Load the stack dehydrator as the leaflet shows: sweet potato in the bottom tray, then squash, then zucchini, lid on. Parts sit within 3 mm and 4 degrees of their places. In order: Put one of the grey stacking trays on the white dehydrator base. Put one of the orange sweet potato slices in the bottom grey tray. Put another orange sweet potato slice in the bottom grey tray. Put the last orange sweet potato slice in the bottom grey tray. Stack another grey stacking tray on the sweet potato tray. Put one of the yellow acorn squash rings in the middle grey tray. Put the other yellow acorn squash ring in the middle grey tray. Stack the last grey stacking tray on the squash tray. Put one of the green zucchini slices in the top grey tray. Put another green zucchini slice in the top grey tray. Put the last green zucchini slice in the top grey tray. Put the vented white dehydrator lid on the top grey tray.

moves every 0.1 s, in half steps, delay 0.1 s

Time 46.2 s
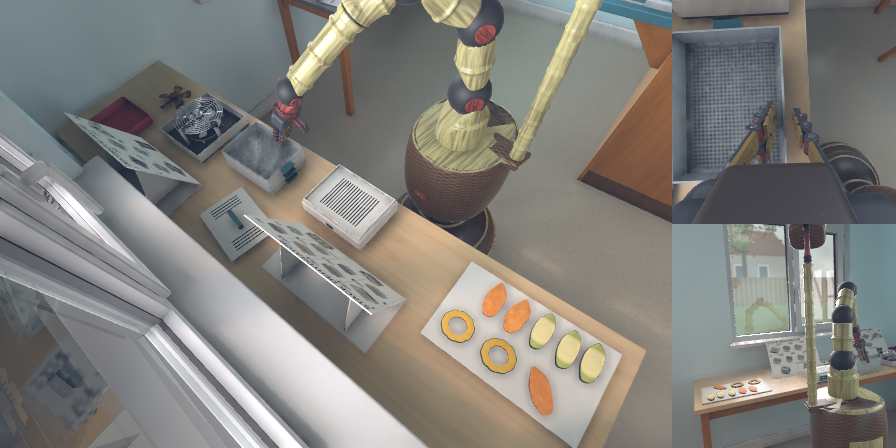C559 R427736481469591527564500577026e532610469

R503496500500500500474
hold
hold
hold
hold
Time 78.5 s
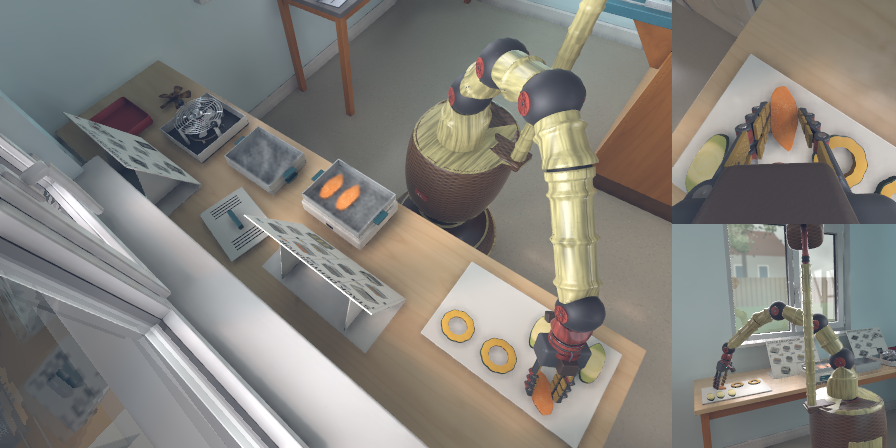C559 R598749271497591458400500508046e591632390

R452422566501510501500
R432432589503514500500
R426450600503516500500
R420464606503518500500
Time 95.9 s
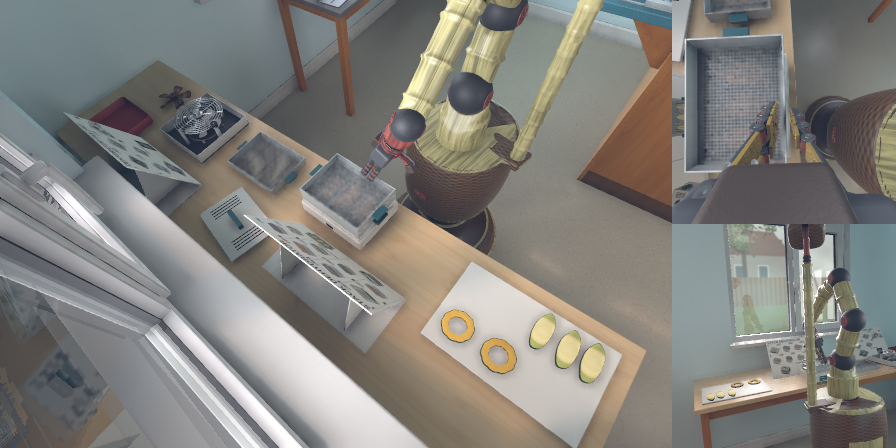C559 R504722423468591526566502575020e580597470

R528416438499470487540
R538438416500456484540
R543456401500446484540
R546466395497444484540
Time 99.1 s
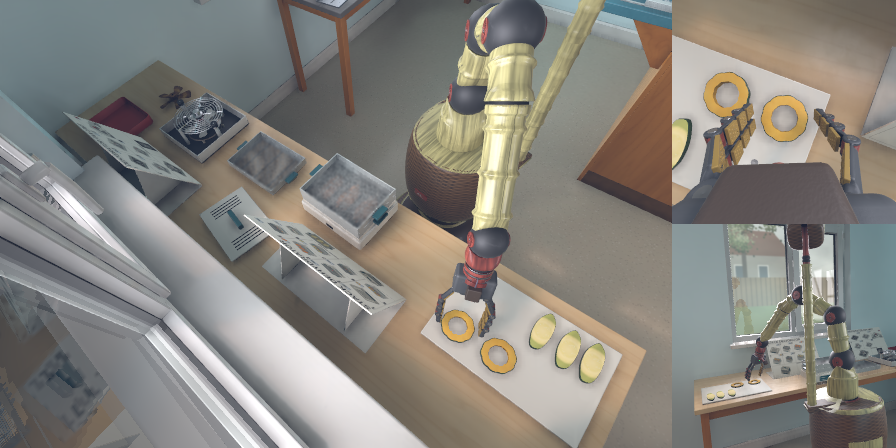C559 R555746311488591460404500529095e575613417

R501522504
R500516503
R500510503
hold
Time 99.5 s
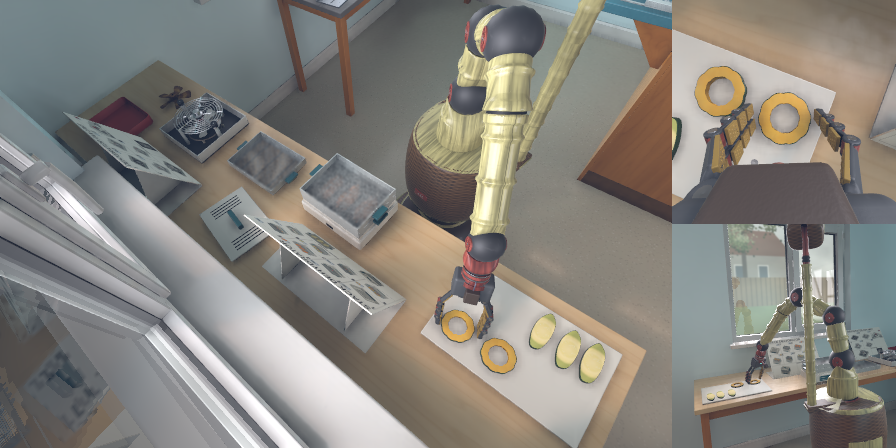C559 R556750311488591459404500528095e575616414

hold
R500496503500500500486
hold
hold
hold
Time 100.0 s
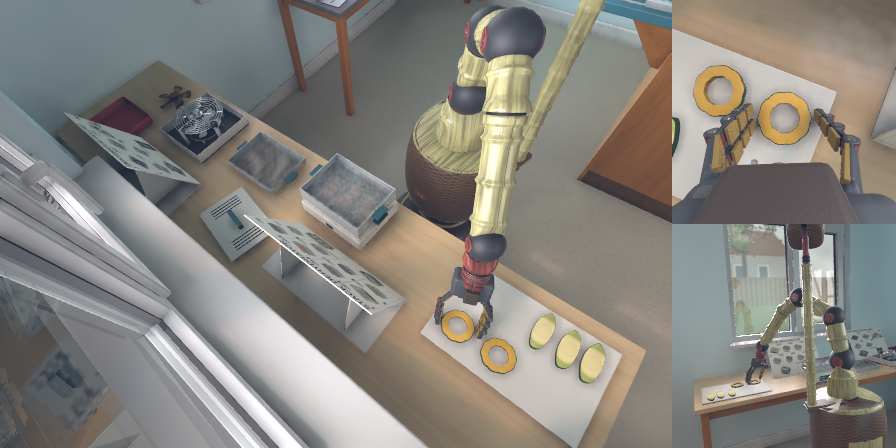C559 R556751311488591460404500528095e574616414

hold
hold
hold
hold
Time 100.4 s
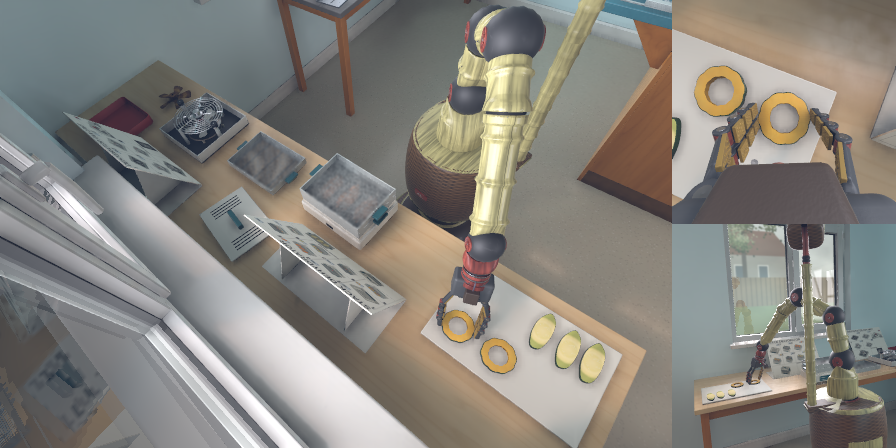C559 R556751311488591459404500528083e574616414

R500474503
R497446505
R485412519499504501500
R472400541500506500500
R455404564500510500500
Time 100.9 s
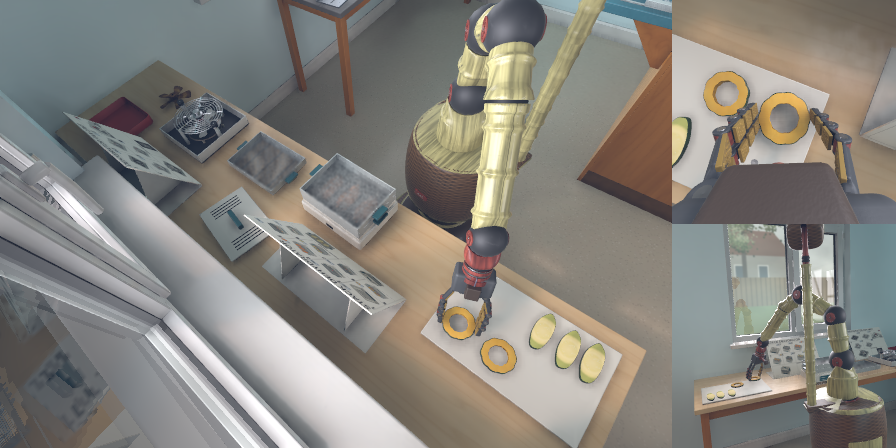C559 R554742312488591459404500529083e575612420

R443418580501512499500
R433436591503514500500
R430446596503514500500
R427456602503514500500
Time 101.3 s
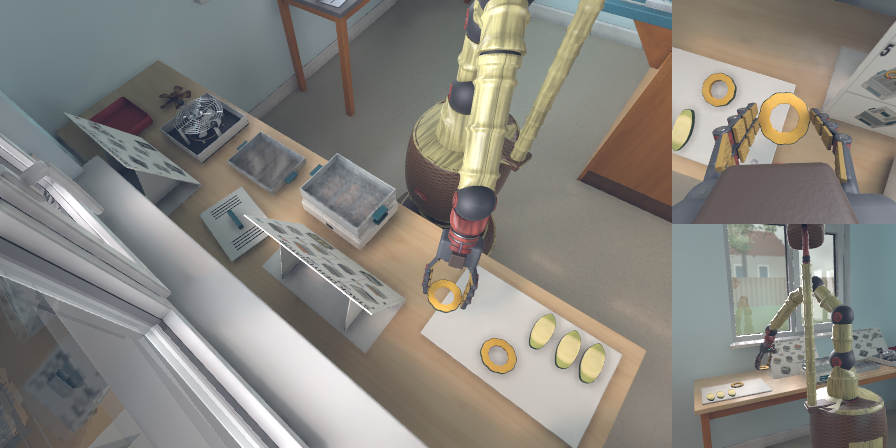C559 R545727325486591460406501535083e574602437

R426462603501514501500
R424470604501514501500
R423474606503512500500
R424478607503512500500
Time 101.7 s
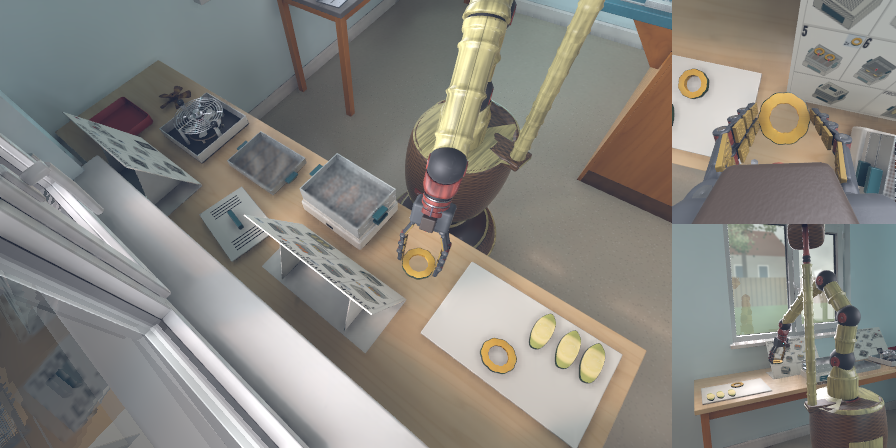C559 R529718347482591462410500545083e575597454

R424480607501512501500
R422484609501512501500
R421486607501512501500
R421490607501512501500
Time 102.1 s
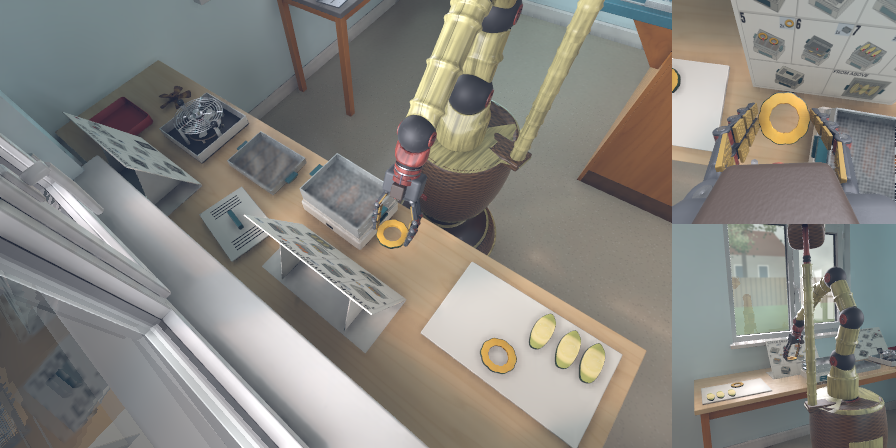C559 R515715366480591463414501550083e578595466

R422492609501514501500
R421494610501514501500
R421498610501514501500
R421502610504514502500
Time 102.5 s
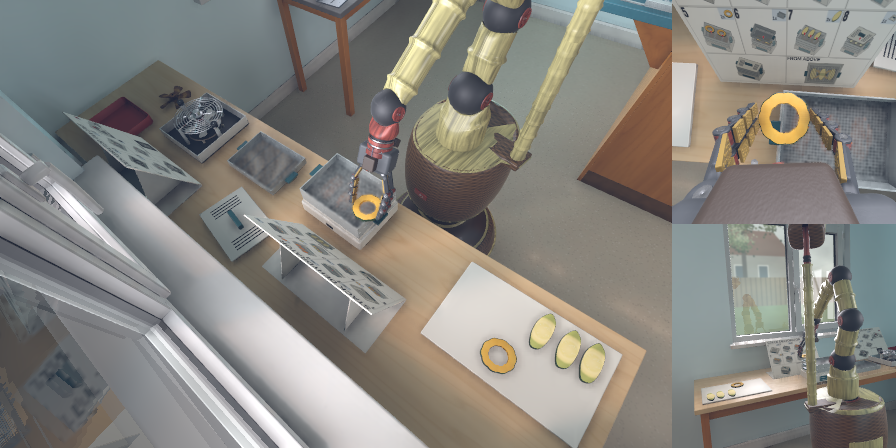C559 R497713390476590465418501558083e581595471

R422506609504514502500
R427508602501512501500
R433512594501510501500
R450516573501508501500
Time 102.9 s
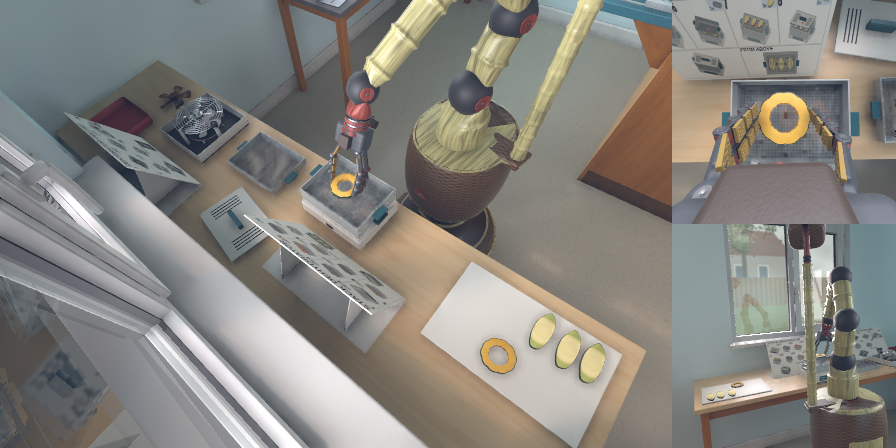C559 R482715411474591467423501564083e579596471

R467520550
R483512526
hold
hold
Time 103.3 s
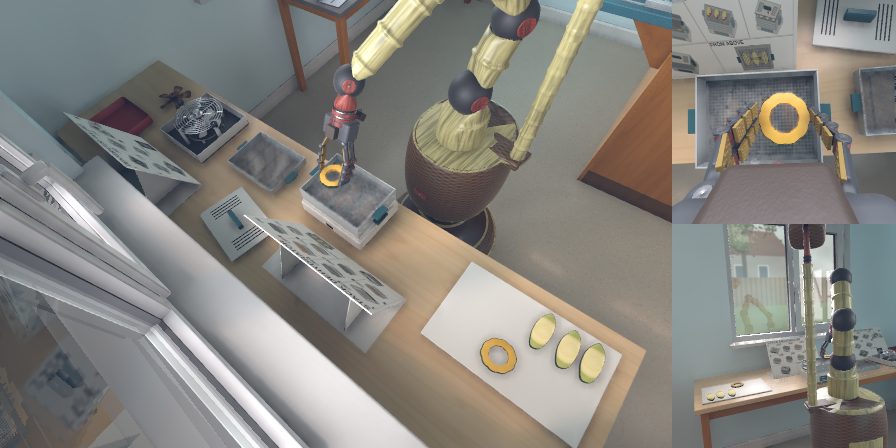C559 R474718421473591467425502567083e575597470

hold
hold
R501516499501502501500
R501536499
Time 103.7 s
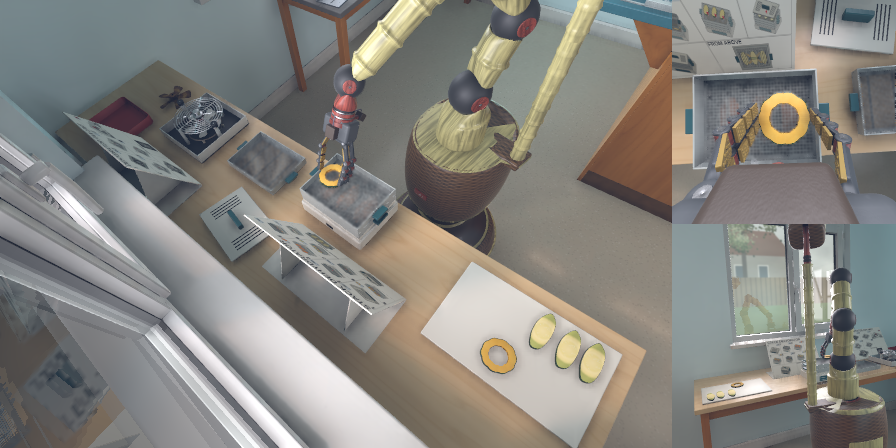C559 R474718422472591468426500567083e575597470

R503544500
R501536501
R503528503
R501520501
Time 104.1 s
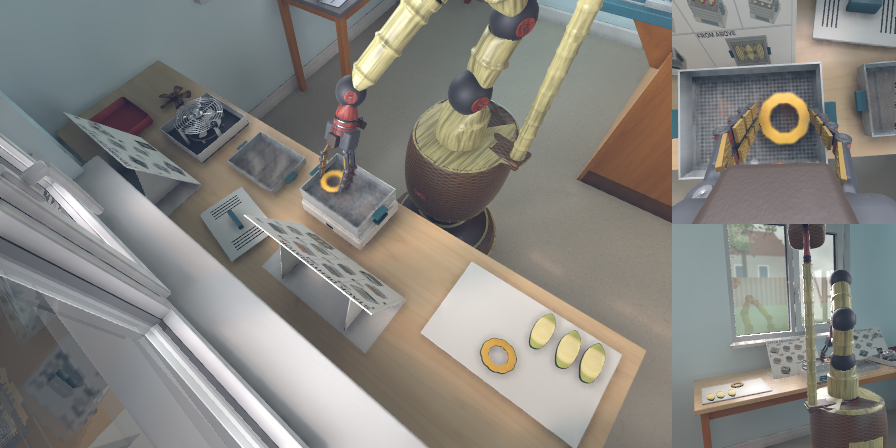C559 R474726421471591469426500567083e571599469

R501510501
hold
hold
R501498501
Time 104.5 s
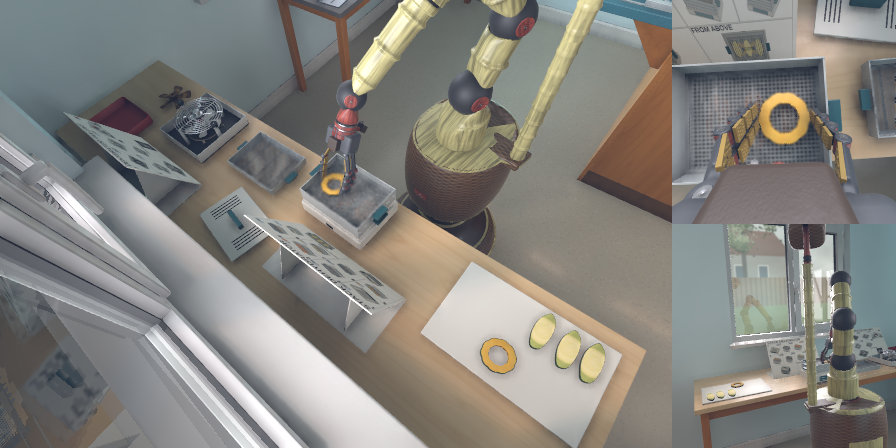C559 R474729421471591469426500567083e569600468

R501496501500498500505
hold
hold
hold
hold
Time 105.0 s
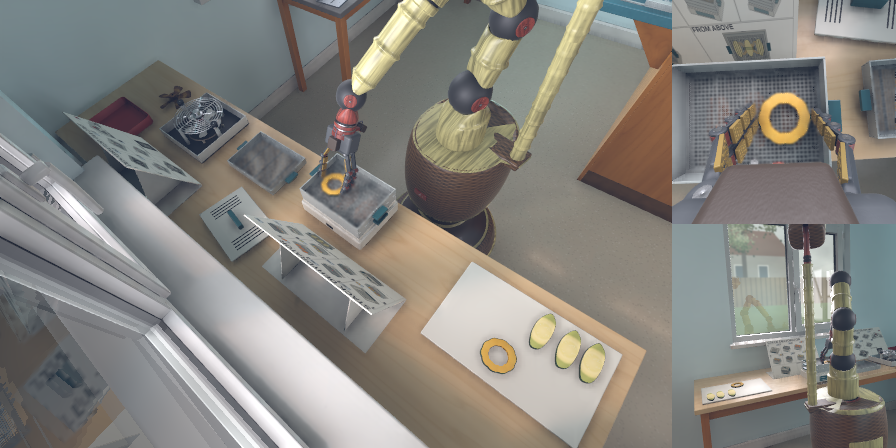C559 R474729421472591469426500567088e569600468

hold
R501470501
R501442499500500500507
R501408486
R505396466500498500500
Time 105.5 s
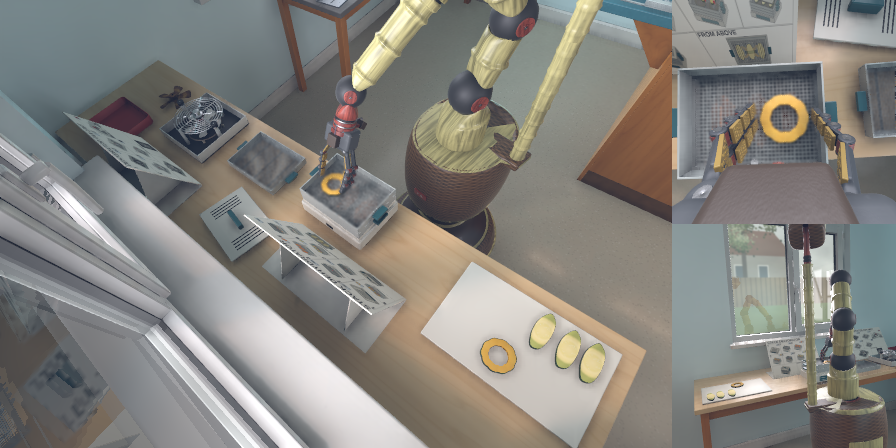C559 R474724421472591469426500567088e572598469

R518396439500494500500
R537412414501490499500
R554432401501488499500
R565446395500486500500
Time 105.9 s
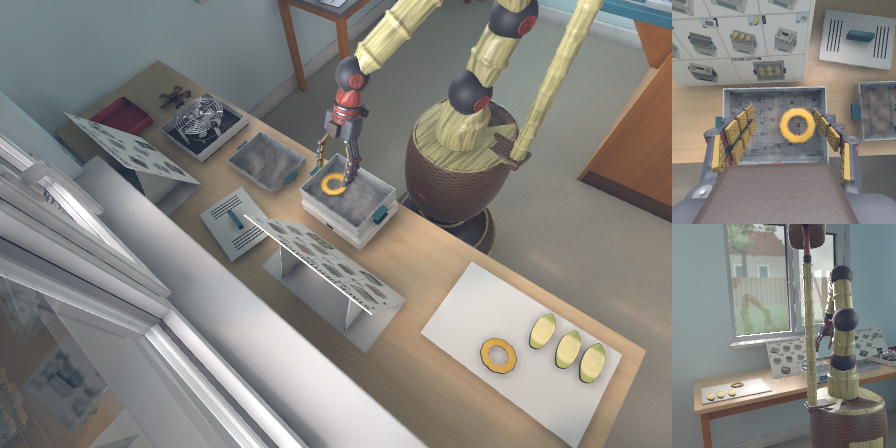C559 R477706413472591468424499565095e581594472

R573460393499486499500
R578468391499486499500
R578478391499486499500
R580484392497486497500
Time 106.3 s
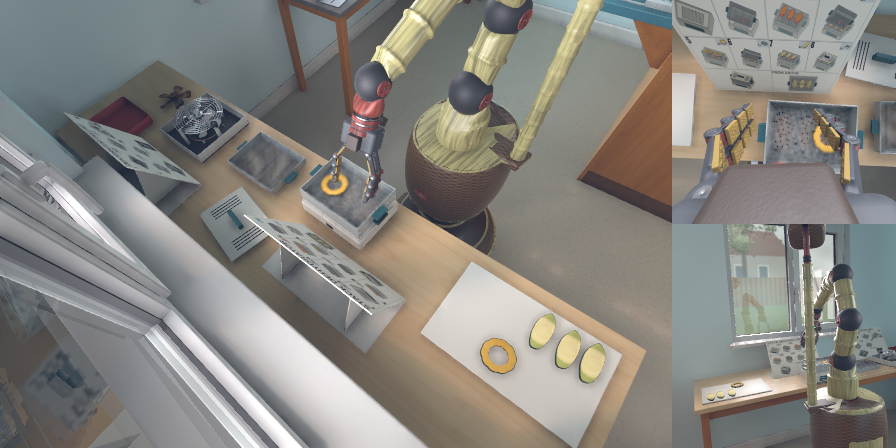C559 R492696388475591467418498557095e583593473

R582490393497486497500
R585496393497486497500
R586504395496486498500
R587508396496488498500
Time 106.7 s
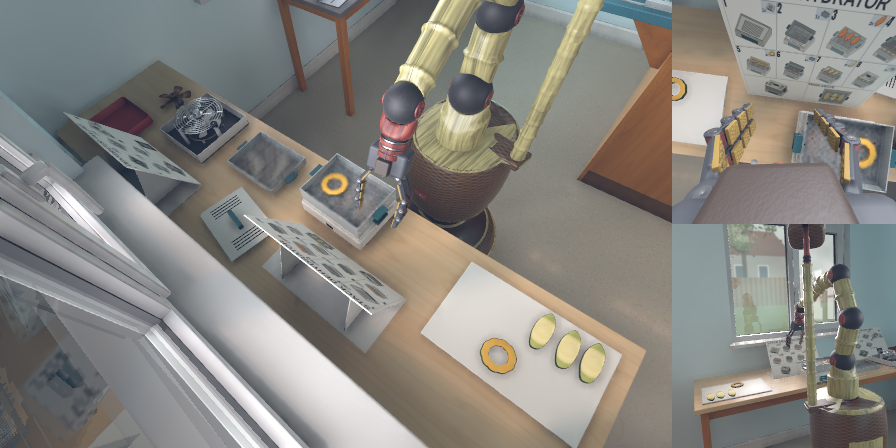C559 R506694369478591466414498551095e580593469

R587514399497488500500
R587520399499488499500
R587526399497488497500
R587532402497488497500
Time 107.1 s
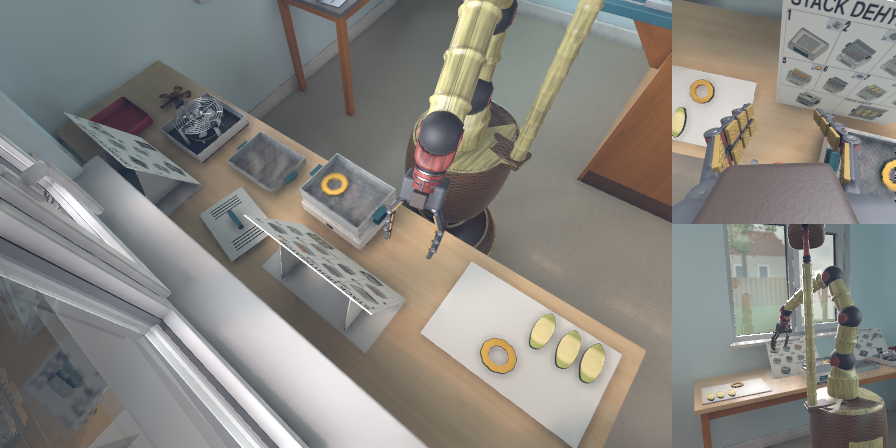C559 R526697345481591464410498543095e577594459

R585538406496488498500
R587544408496488498500
R585550409496488498500
R583558413497488500500
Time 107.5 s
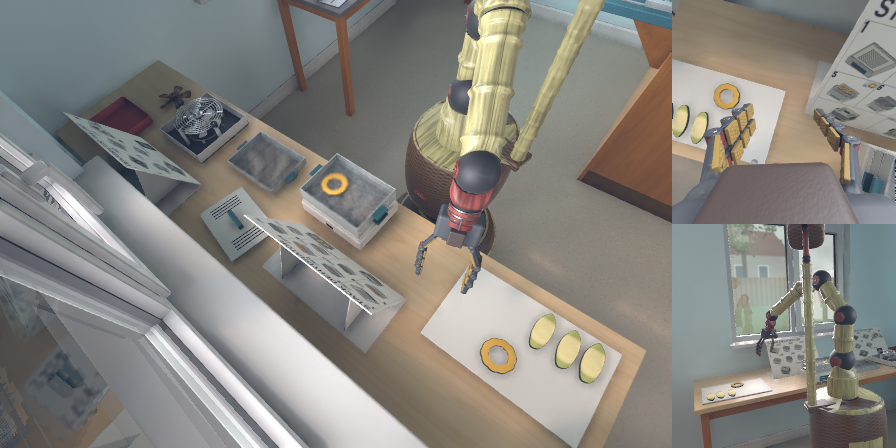C559 R541703328484591463407499538095e576598444

R582566417497488500500
R582570420497488497500
R578576426496490498500
R575584431496490498500
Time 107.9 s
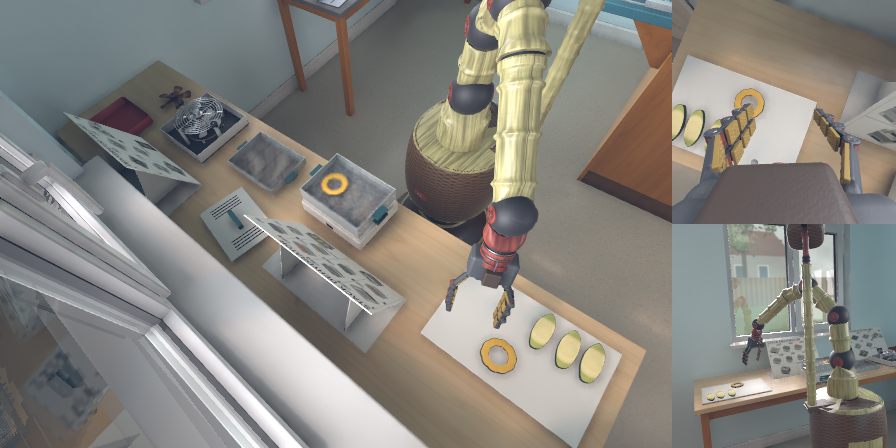C559 R560718308487591461405499530095e578605426

R570588441
R560584450497494500500
R545568463
R531550478
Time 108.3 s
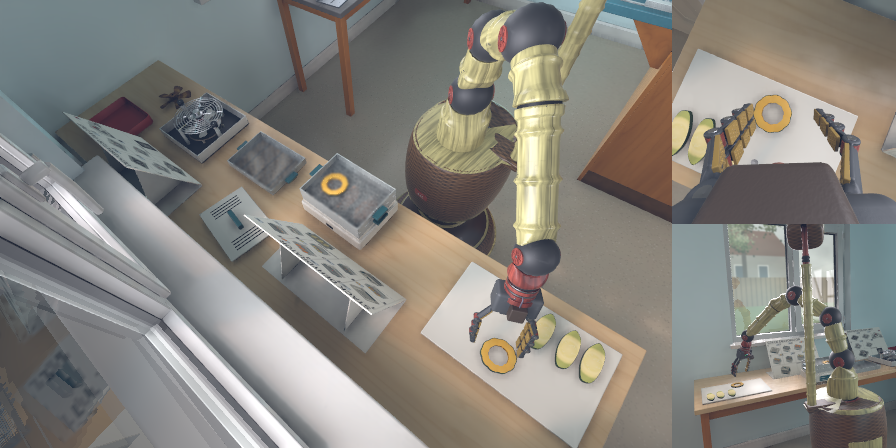C559 R572733296489591460403499526095e582615410

R516524491
R506508500
hold
hold
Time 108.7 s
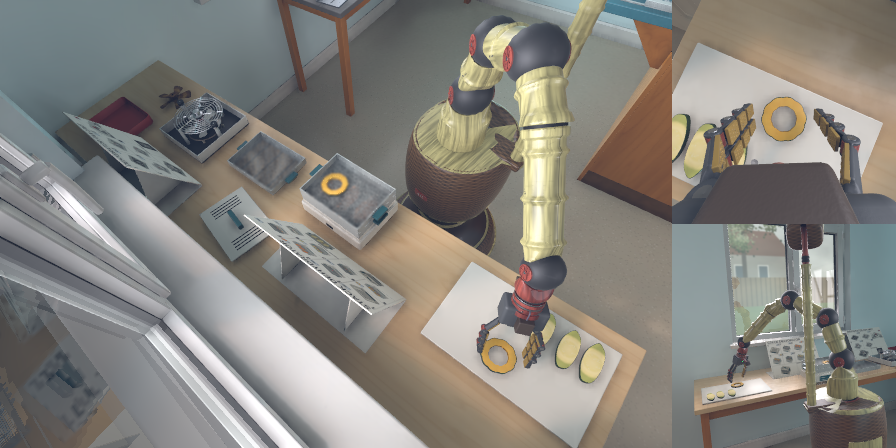C559 R578742291489591459403499525095e584619405

R501518501
R503538503
R501544504
R501530501
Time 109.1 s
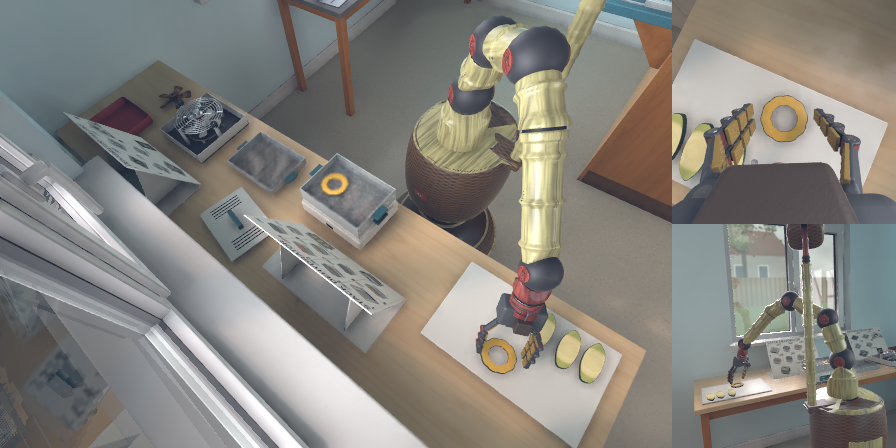C559 R578746291489591459403499525095e584621404

R501516504
hold
R500494503
R500494503500500500486
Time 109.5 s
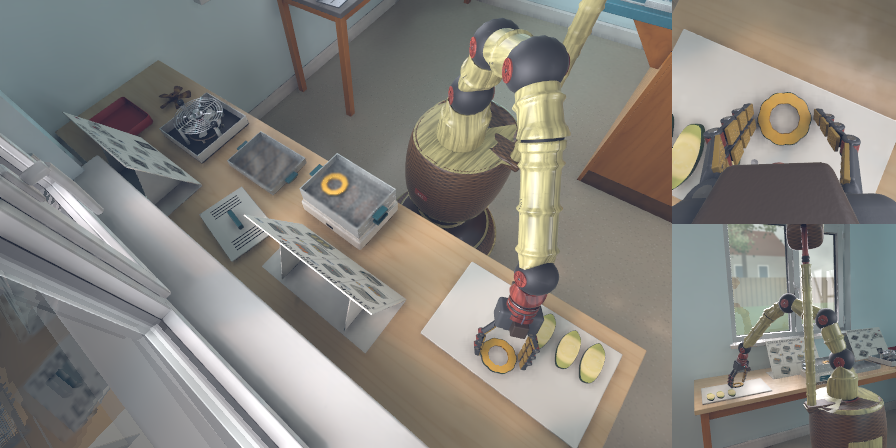C559 R578751291489591459403499525095e584623402

hold
hold
hold
hold
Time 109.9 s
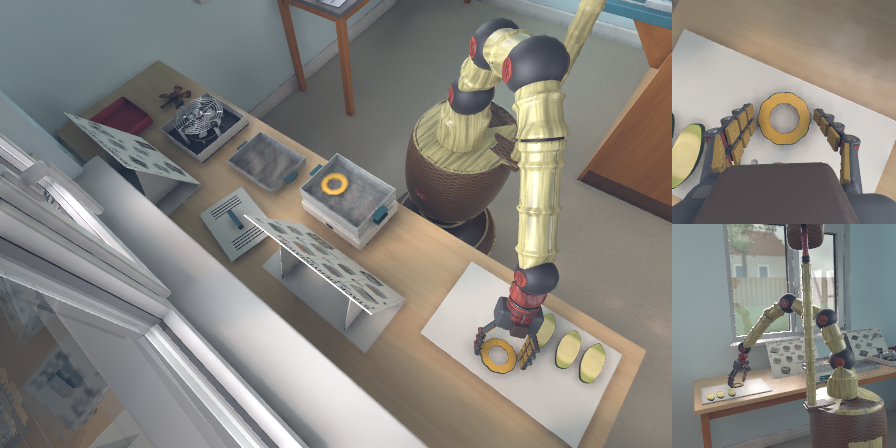C559 R578751291489591459403499525095e584623402

hold
hold
hold
R500474503
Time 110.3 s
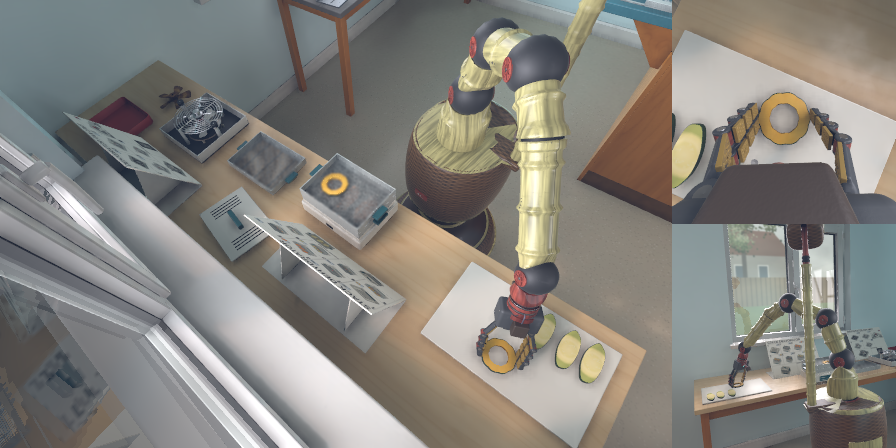C559 R578751291489591459403499525083e584623402

R495446507
R483416523499502499500
R467408548501506499500
R450412568501512499500
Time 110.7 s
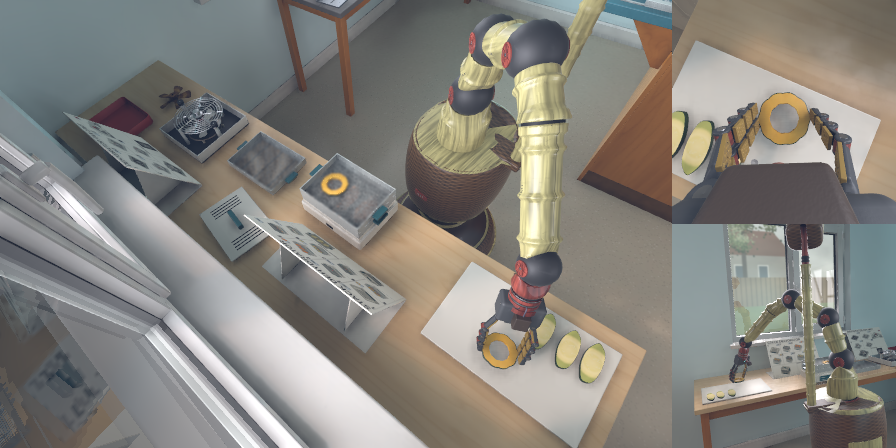C559 R577742293489591459403500525083e583618407

R438426584503514500500
R430444596503516500500
R427452599501516501500
R424460602501516501500
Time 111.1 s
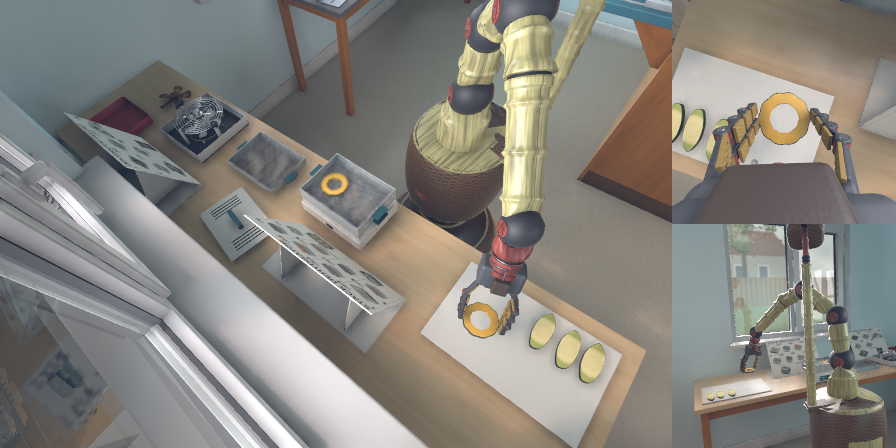C559 R563726311486591461406500535083e580607423

R426464603503514500500
R424472604503514500500
R423474606501514501500
R424478607501514501500
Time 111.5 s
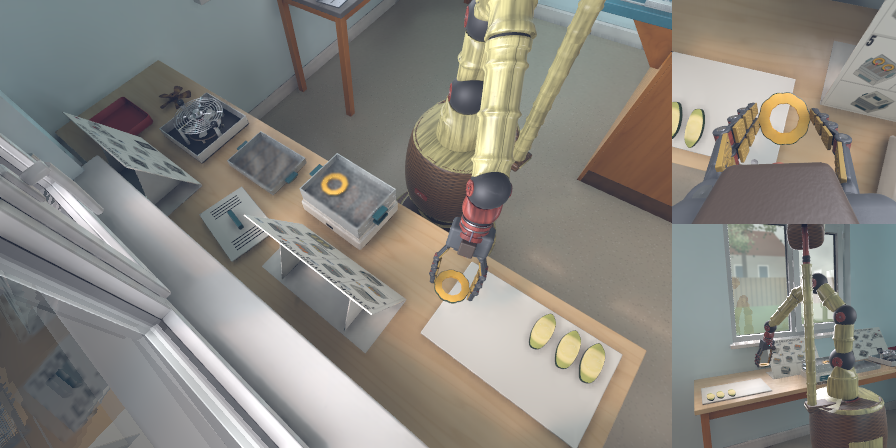C559 R548720331482591462410500543083e577600441

R424480607503514500500
R421484607503512500500
R421486607501512501500
R422488609501514501500
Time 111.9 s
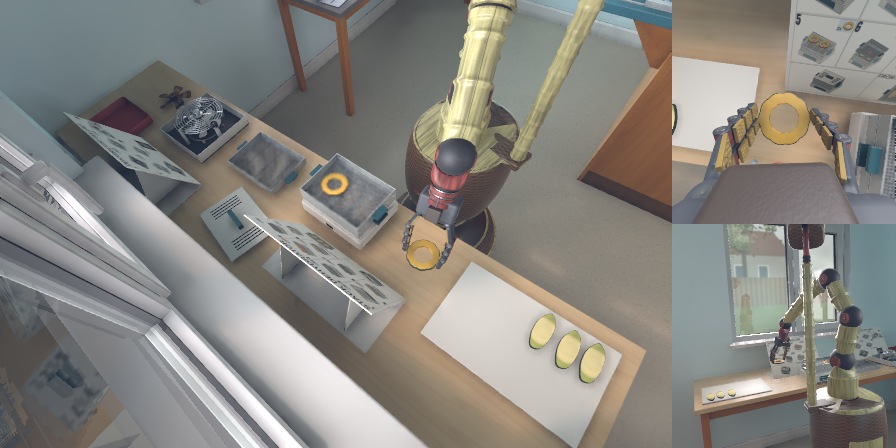C559 R532717353480591464414501550083e577596457

R422488609501514501500
R421492607503514503500
R421494607503514503500
R421496607501516501500
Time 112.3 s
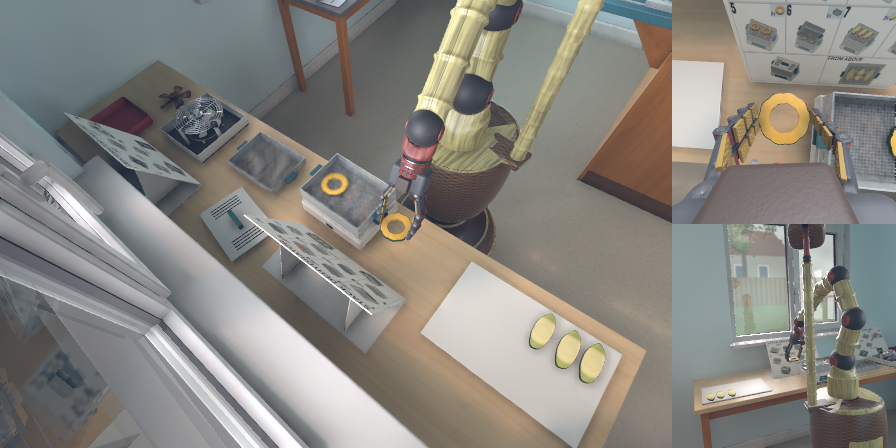C559 R518715371476591465418501557083e580595469

R421498607501516501500
R426502603501514501500
R432506595503512503500
R447508573
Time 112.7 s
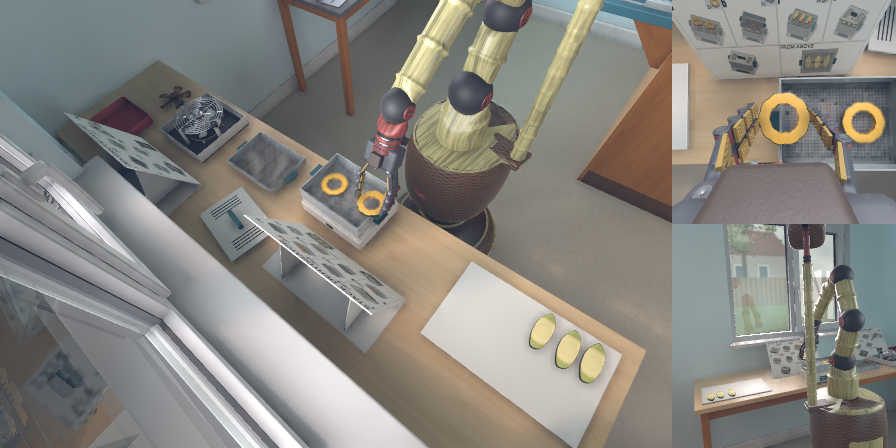C559 R501716394473591467424501565083e584595474

R463510552
R481508527501502501500
hold
R498498504
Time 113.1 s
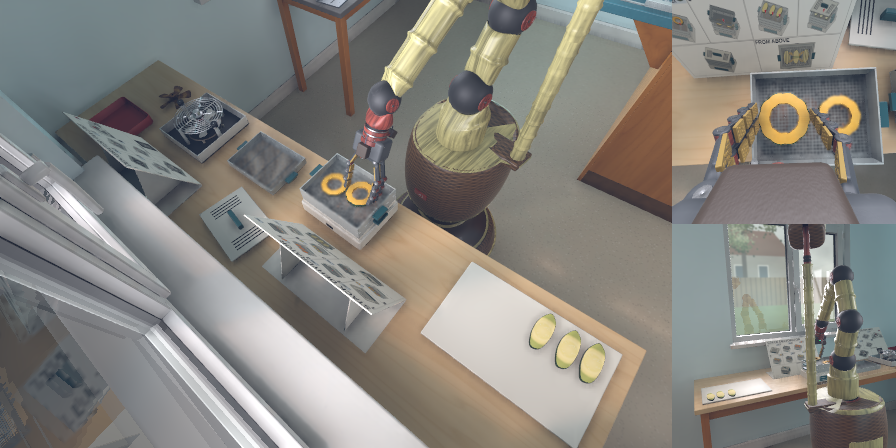C559 R495718403472590468425500567083e584596473

hold
R500500503
R500516503501502501500
R498534504
